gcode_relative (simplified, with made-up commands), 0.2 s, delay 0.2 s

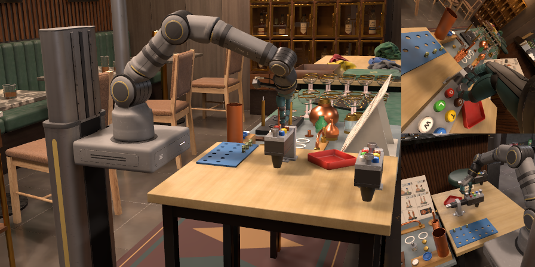R 518 117 138, 0 0 -100, -7 100 0, 17, tips 12 24 105, 20 52 105, 5 53 105. Base. Camera 857 -1340 488, -38 89 -25, 92 38 -3

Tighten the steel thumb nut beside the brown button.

G91 G1 X-0.3 Y-0.2 Z-0.9 A-0.6 B0.4 C-22.7 S0.3
M100 (thumb) 0.3 3.6 -2.0
M100 (index) -0.3 -1.4 -1.1
M100 (middle) 0.0 -1.3 -1.5
